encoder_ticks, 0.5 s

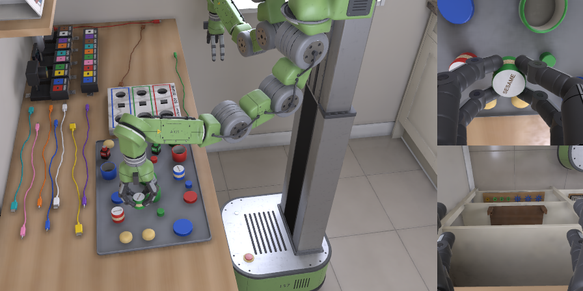R joints 73 -27 67 68 127 138 -35, 188 -542 -4, 0 0 -100, 0 100 0, 126, tips 18 -74 147, 18 74 147, -18 74 147, -18 -74 147. L joints 20 18 47 47 59 -147 35, 566 373 76, 0 0 -100, -100 8 0, 11, tips 19 12 146, 18 -15 146, -18 -17 146, -18 14 146. Torso joints 737. Base. Camera 546 1385 1157, -15 -74 -66, -98 17 3
2877,1740,2811,2821,3497,3620,1644,126,18,-74,147,18,74,147,-18,74,147,-18,-74,147,2274,2250,2586,2588,2724,374,2449,11,19,12,146,18,-15,146,-18,-17,146,-18,14,146,737,0,0,2048

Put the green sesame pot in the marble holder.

2877,1740,2811,2822,3497,3620,1645,126,18,-74,147,18,74,147,-18,74,147,-18,-74,147,2123,2127,2724,2596,2783,307,2443,0,19,2,142,18,-1,140,-18,-2,140,-18,-1,139,737,0,0,2048
